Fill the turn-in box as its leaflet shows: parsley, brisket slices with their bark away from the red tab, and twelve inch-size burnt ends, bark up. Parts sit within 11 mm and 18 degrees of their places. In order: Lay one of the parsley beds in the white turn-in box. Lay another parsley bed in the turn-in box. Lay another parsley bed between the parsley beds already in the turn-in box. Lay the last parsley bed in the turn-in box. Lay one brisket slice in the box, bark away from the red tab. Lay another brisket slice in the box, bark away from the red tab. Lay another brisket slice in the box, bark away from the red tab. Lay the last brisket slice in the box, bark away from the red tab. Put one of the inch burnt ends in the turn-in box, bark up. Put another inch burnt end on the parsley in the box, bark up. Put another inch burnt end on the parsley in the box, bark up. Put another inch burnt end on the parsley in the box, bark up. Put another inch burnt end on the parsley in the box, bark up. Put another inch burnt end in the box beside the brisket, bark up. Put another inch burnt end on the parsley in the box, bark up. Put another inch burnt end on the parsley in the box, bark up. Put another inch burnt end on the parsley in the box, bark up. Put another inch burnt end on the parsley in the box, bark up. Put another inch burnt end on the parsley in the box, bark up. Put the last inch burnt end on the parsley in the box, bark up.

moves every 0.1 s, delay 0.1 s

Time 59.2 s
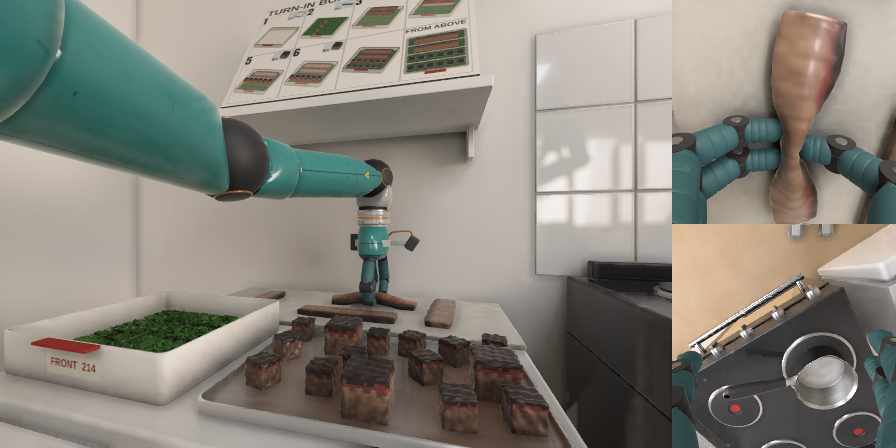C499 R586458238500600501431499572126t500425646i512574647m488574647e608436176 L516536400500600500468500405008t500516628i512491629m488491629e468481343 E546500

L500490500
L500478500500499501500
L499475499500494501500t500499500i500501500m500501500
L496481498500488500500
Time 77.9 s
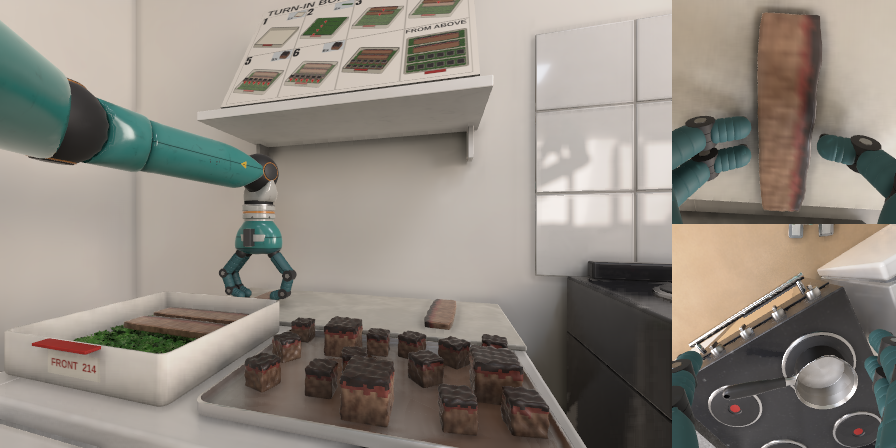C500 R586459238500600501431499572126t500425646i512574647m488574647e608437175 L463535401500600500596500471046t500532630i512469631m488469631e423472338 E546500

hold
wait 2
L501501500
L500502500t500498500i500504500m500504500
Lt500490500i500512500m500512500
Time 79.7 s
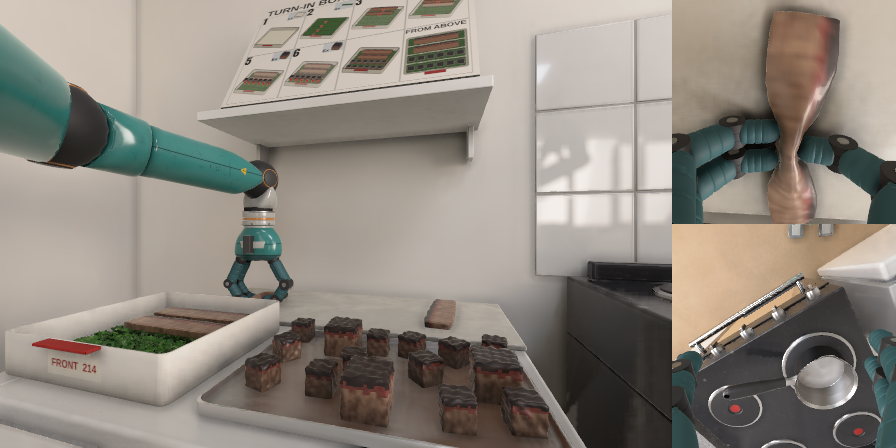C499 R586459238500600501431499572126t500425646i512574647m488574647e608437175 L463537401500600500596500471008t500515627i512491628m488490628e423473338 E546500

Lt500502502i500500502m500500502
hold
Lm500500502
L500503500
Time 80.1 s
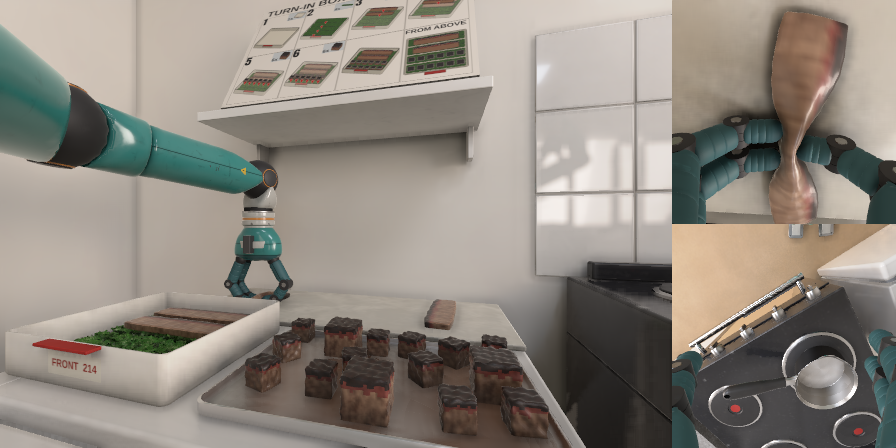C499 R586459238500600501431499572126t500425646i512574647m488574647e608437175 L463537401500600501596500471009t500516628i512491629m488490629e423473338 E546500

hold
Lt500500501
Li500500501
hold
Lt500500501
L500499500i500500501
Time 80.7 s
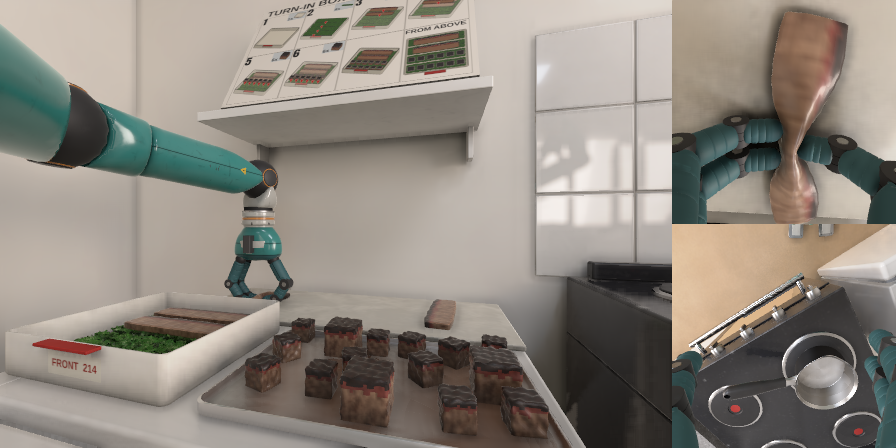C499 R586459238500600501431499572126t500425646i512574647m488574647e608437176 L463536401500600500596500471009t500517628i512491629m488491629e423473338 E546500

L500486500504500498500
L500474499507498497500
L498471498507495497500t500499500i500501500m500501500
L499478497505490496500
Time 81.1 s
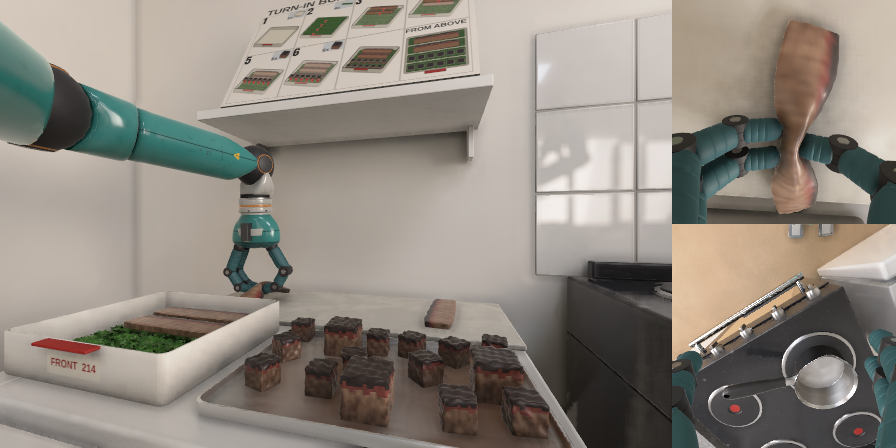C499 R586459238500600501431499572126t500425646i512574647m488574647e608437176 L463527400504599509597499477011t500518630i512490631m488490631e418466336 E546500

L498487496503481495500
L497494494502473495500
L497496492502467494500
L497496490502464493500
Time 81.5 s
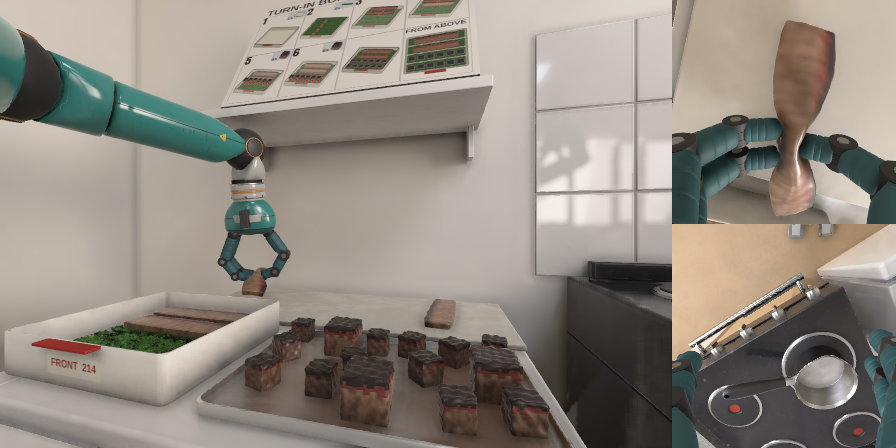C500 R586459238500600501431499572126t500425646i512574647m488574647e608437175 L462524398506599515599492512011t500518630i512490631m488490631e413459331 E546500

L496495490501463493500
L496496491499462493500
L497496491498461493500
L497496492498463493500
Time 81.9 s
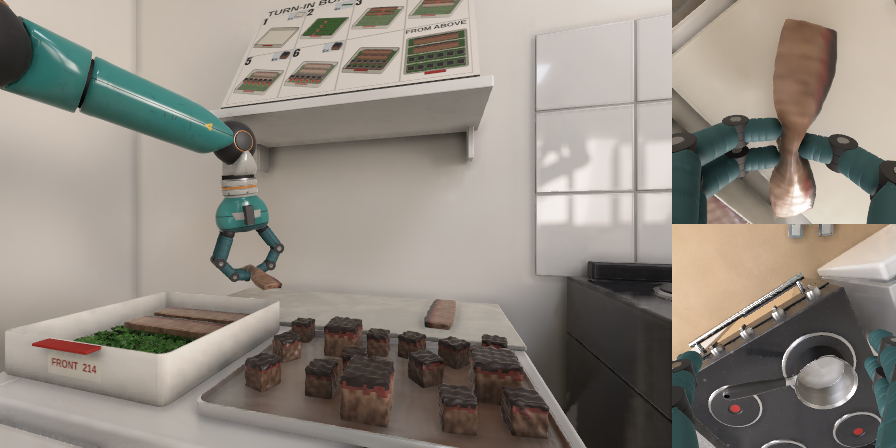C500 R586459238500600501431499572126t500425646i512574647m488574647e608437175 L461522394507598519575483564011t500518630i512490631m488490631e409453327 E546500

L497496492499466493500
L497496491499471494500
L496494489497478496500
L494492484494485499500
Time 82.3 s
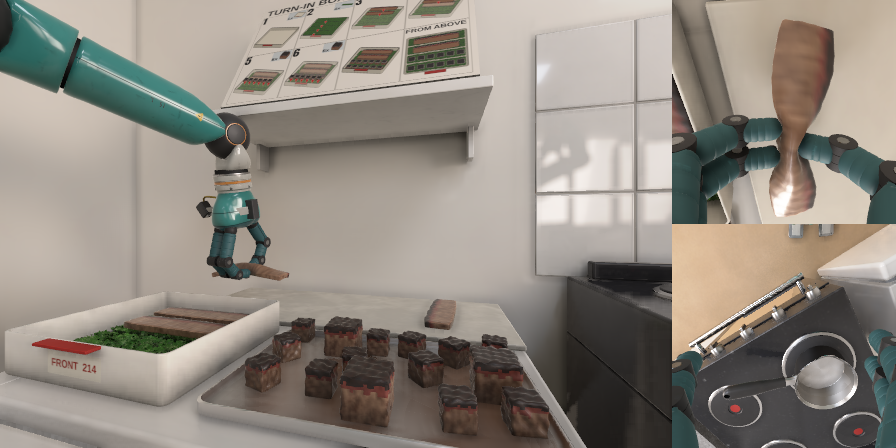C500 R586459238500600501431499572126t500425646i512574647m488574647e608437175 L459520390507598519539480590011t500518630i512490631m488490631e408448324 E546500

L490490475490491502500
L487489466490496503500e494484486
L484493459495499501500e490472473
L485497459501499499500e489466464
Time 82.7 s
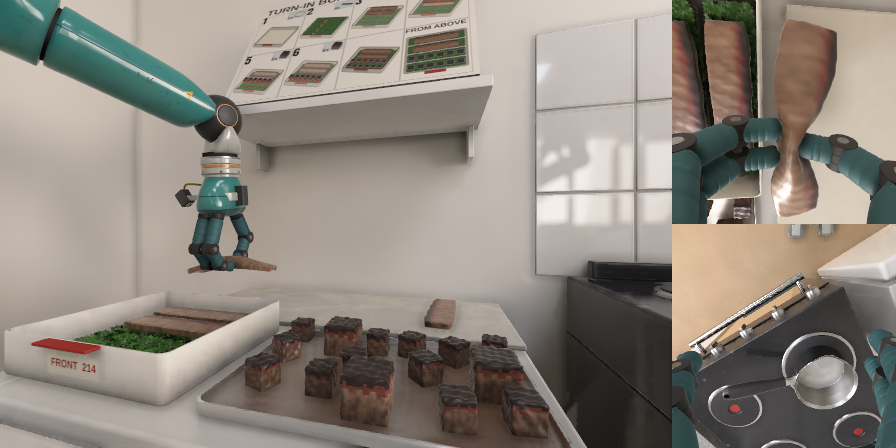C500 R586459238500600501431499572126t500425646i512574647m488574647e608436175 L453516373503600509531490594011t500518630i512490631m488490631e405439316 E546500

L489500469505500498500
L494503482506501498500
L497502493
hold
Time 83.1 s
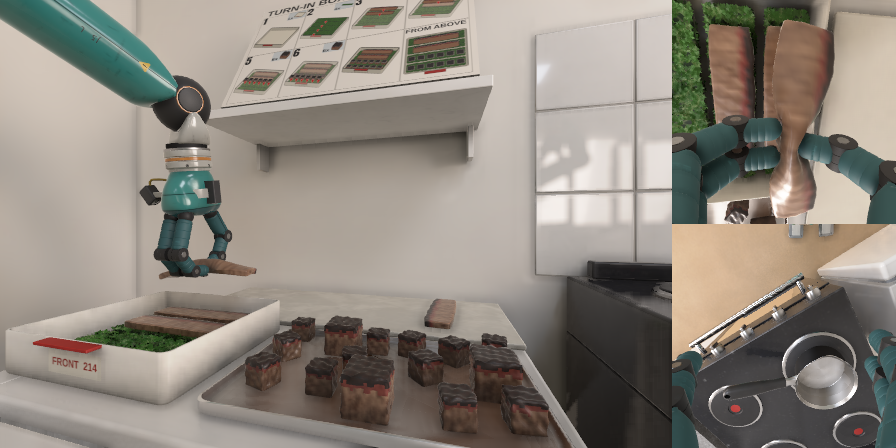C500 R586458238500600501431499572126t500425646i512574647m488574647e608436176 L450517367505599516531483594011t500518630i512490631m488490631e402430306 E546500

hold
hold
hold
hold
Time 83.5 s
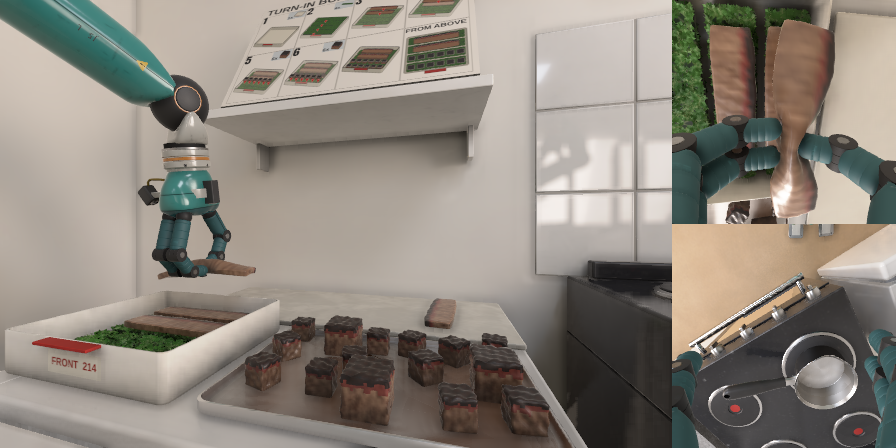C500 R586458238500600501431499572126t500425646i512574647m488574647e608436176 L450517367505599516531484594011t500518630i512490631m488490631e402430306 E546500

hold
L500512500
L500523500
L500527500
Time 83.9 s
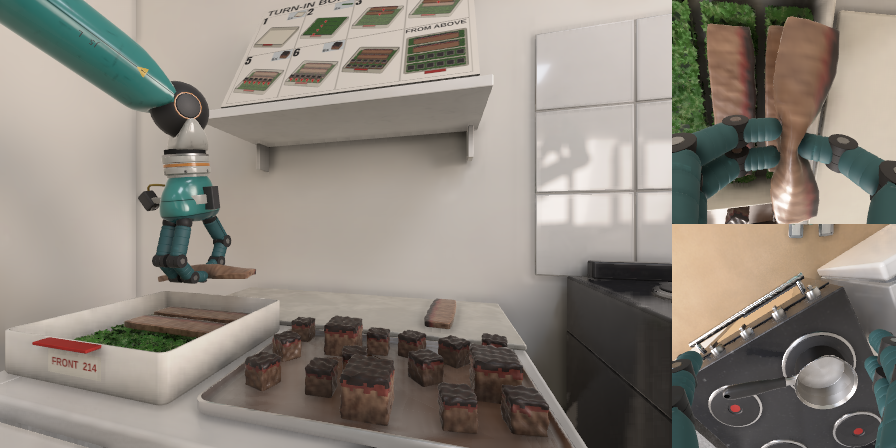C499 R586458238500600501431499572126t500425646i512574647m488574647e608436176 L450522367505599515531484594011t500518630i512490631m488490631e403432308 E546500

L500524500501499500500
L500514501t500502500i500496500m500496500
L501504502t500508501i500487500m500488500
Lt500512501i500484500m500484500
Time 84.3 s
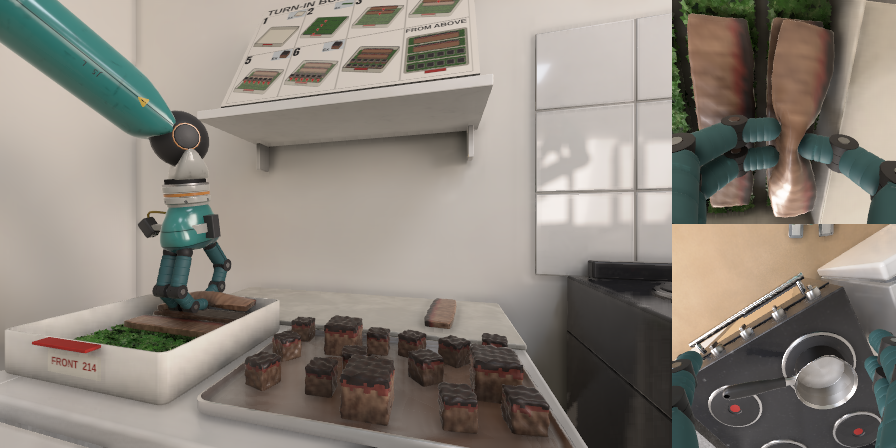C500 R586458238500600501431499572126t500425646i512574647m488574647e608436176 L451529367505599516530483594018t500521631i512486631m488486631e404434311 E546500

Lt500511500i500484499m500484499
L500500500t500508500i500489499m500489499
Lt500504500i500495499m500495499
Li500499500m500499500
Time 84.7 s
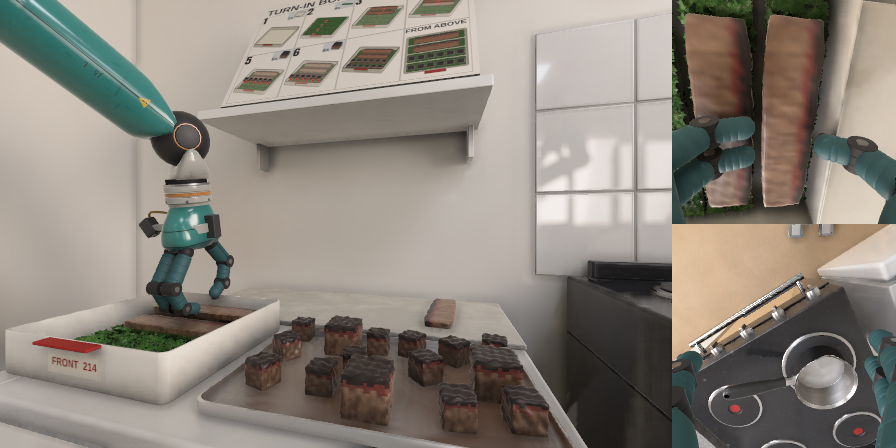C499 R586458238500600501431499572126t500425646i512574647m488574647e608436176 L451528367505598516530483594044t500531630i512470630m488470630e404434311 E546500

hold
Lt500501499
hold
L500499500
L500491500499501500500
L502482501499502500500t500501500i500498500m500498500
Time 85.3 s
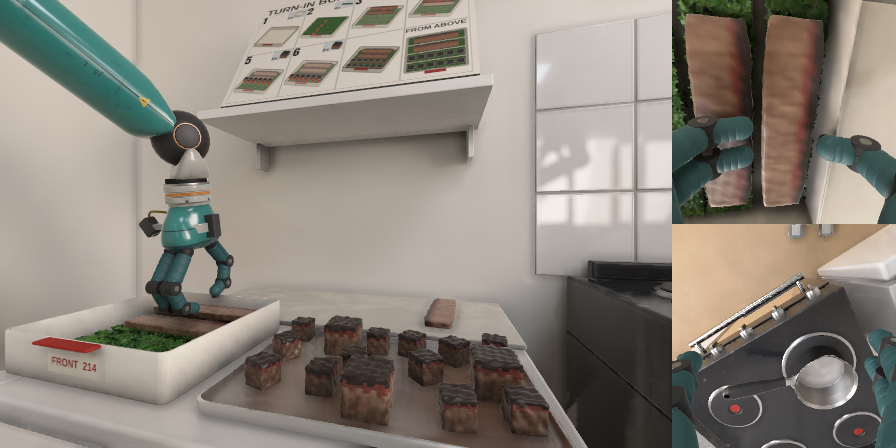C500 R586458238500600501431499572126t500425646i512574647m488574647e608436175 L451527367505599516531483594044t500532629i512471630m488471630e404433310 E546500

L510484502497504501500
L519493504494508502500
L533502507491515504500
L545506509490522505500
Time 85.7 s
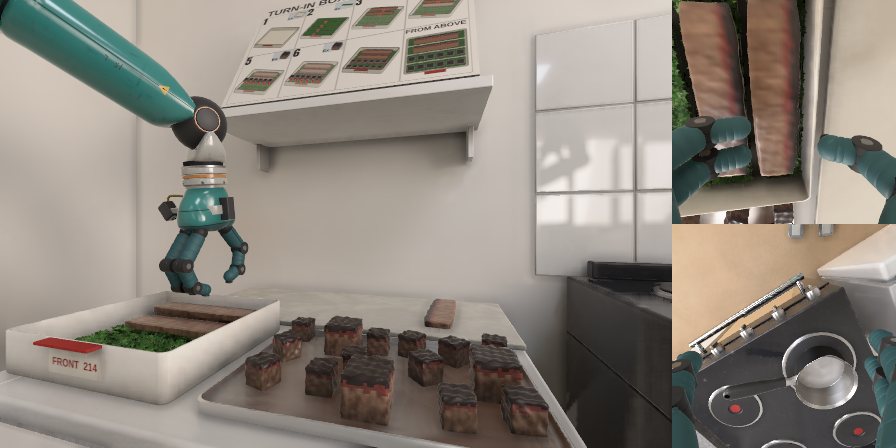C499 R586458238500600501431499572126t500425646i512574647m488574647e608436176 L459523369504600507544492589047t500532629i512469630m488469630e406440318 E546500

L556505510493527504500
L562502510497530502500e534563544
L565502510500531501500
L566504510501531500500
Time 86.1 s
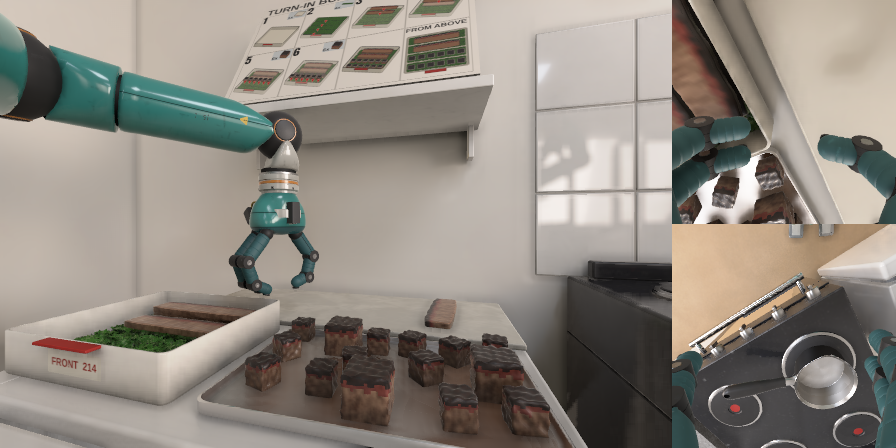C500 R586459238500600501431499572126t500425646i512574647m488574647e608436175 L489525374500600499582500557047t500532629i512469630m488469630e420467337 E546500

L565508509501531500500
L565509509501531500500
L565506510501531500500
L565502510501531500500
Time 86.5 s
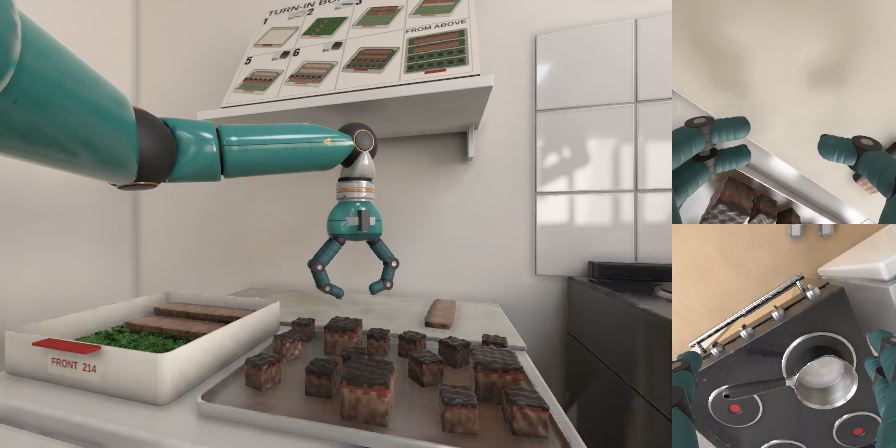C500 R586459238500600501431499572126t500425646i512574647m488574647e608436175 L514527377500600499598500520047t500532629i512469630m488469630e448480344 E546500

L564501510501531500500
L561501509501529499500
L550500508501524499500
L535500506502517499500
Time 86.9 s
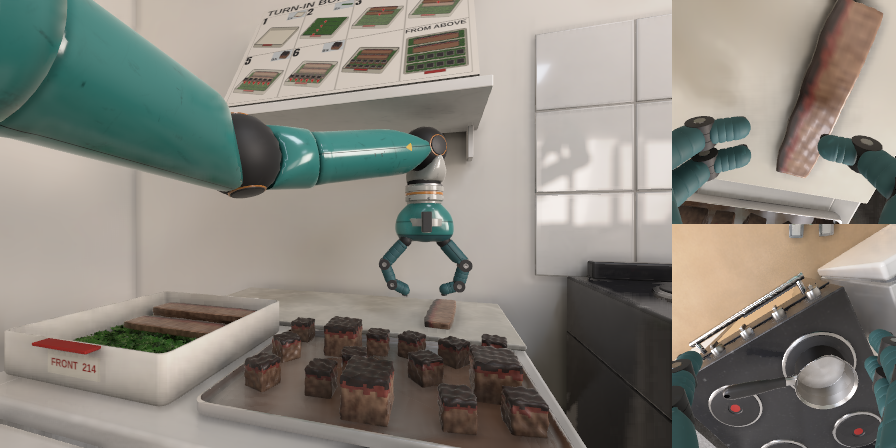C500 R586459238500600501431499572126t500425646i512574647m488574647e608436175 L539527381500600498597500477047t500532629i512469630m488469630e478479341 E546500

L517501504502508499500
L504501502501502500500
hold
L500500501
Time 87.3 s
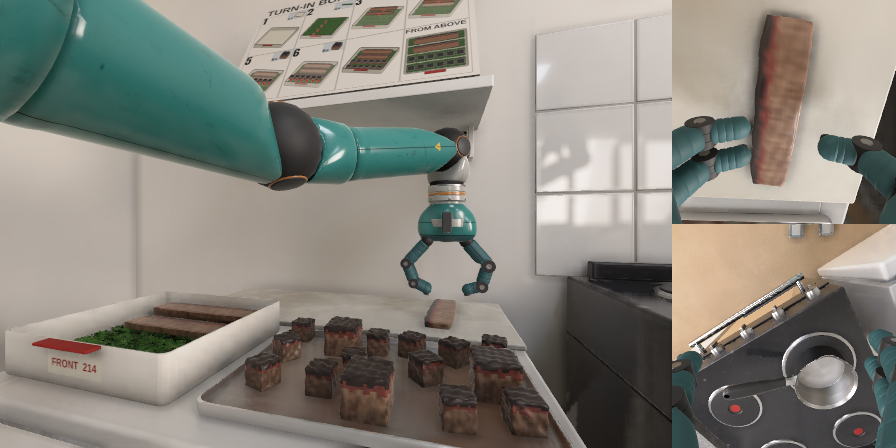C500 R586459238500600501431499572126t500425646i512574647m488574647e608437175 L544527382500600500595500470047t500532629i512469630m488469630e484478339 E546500

hold
L500502501500501499500
L498508502500505499500
L495515503500507500500
L496518503500506500500
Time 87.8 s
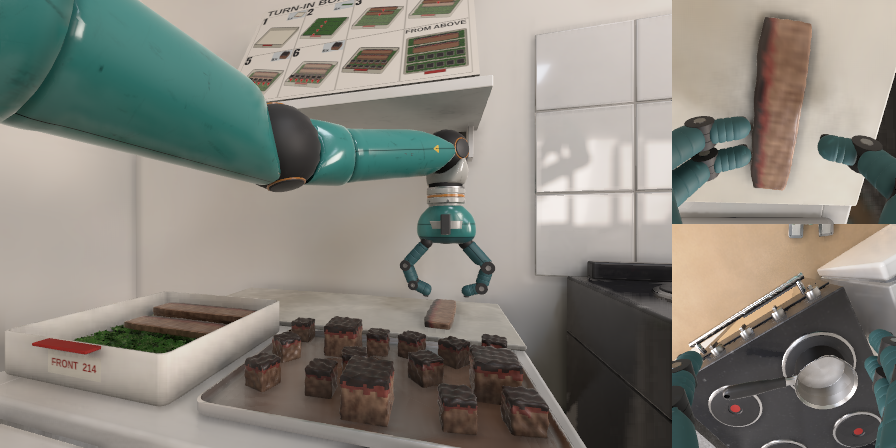C500 R586459238500600501431499572126t500425646i512574647m488574647e608437175 L543530383500600500594499465047t500532629i512469630m488469630e483480339 E546500

L498516502
L500509500
hold
hold
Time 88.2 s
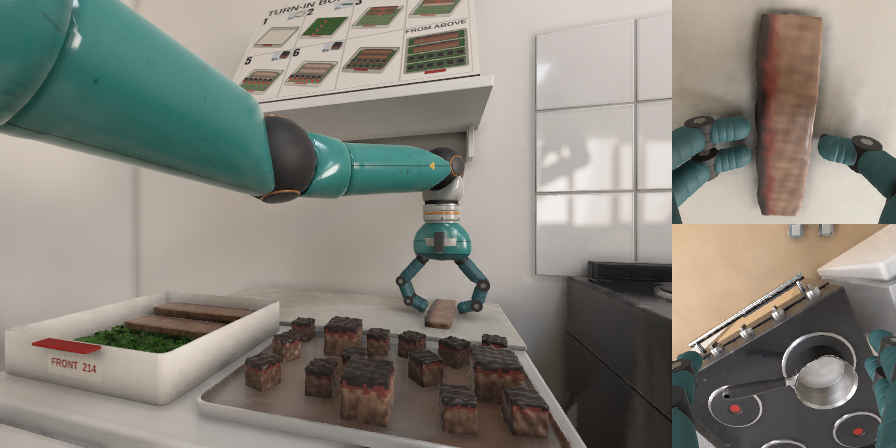C500 R586459238500600501431499572126t500425646i512574647m488574647e608437175 L543535383501600500592499462047t500532629i512469630m488469630e482482339 E546500

hold
L500501500
L500502500
L500502500t500490500i500508500m500508500
Lt500486500i500512500m500512500
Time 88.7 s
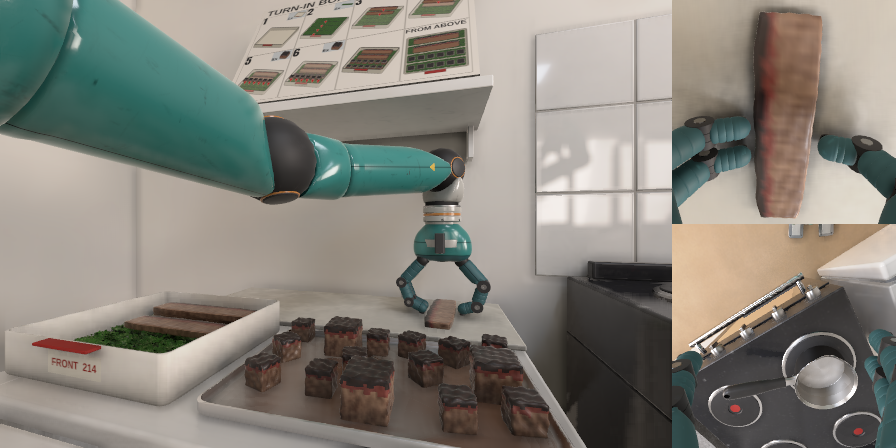C500 R586459238500600501431499572126t500425646i512574647m488574647e608437175 L543536383501600500592499462044t500531629i512470630m488470630e482482339 E546500

Li500512500m500512500
Lt500491500i500507500m500510500
L500501500i500505500m500505500
L500502500t500503499i500501499m500501499
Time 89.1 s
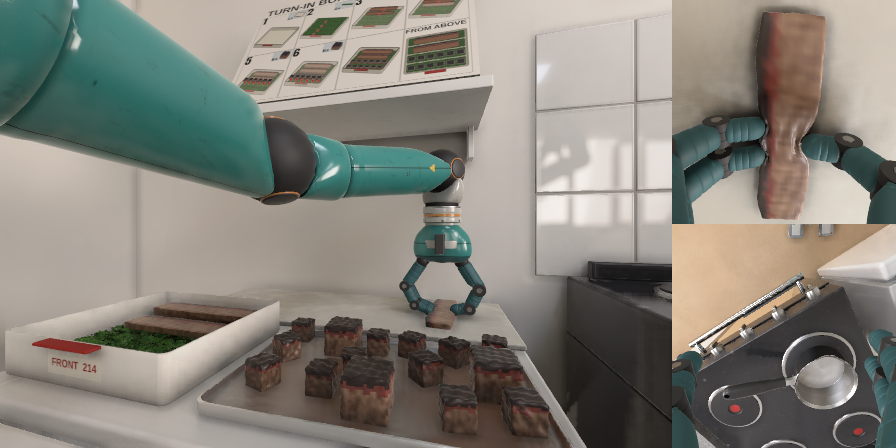C500 R586459238500600501431499572126t500425646i512574647m488574647e608437175 L543536383501600500592499462023t500520630i512479631m488480631e482482339 E546500

Lt500502498i500505498m500504498
L500503500t500498497i500508497m500507497
L500502500t500494497i500509497m500509497
hold
